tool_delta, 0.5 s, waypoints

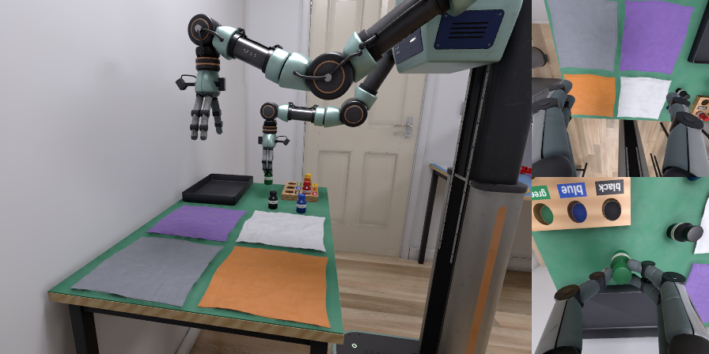R 17 261 1179, 0 100 0, -18 0 -98, 18, tips 0 -18 145, 12 17 146, -12 18 147. L -144 71 760, 0 100 0, 17 0 99, 126, tips 0 75 145, 12 -74 147, -12 -74 147. Base. Camera 386, 0 24 97, 100 -2 0

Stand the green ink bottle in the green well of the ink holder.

R577368503500500500485t500512496i500491497m500490497 L500501500500500500500 B500500500
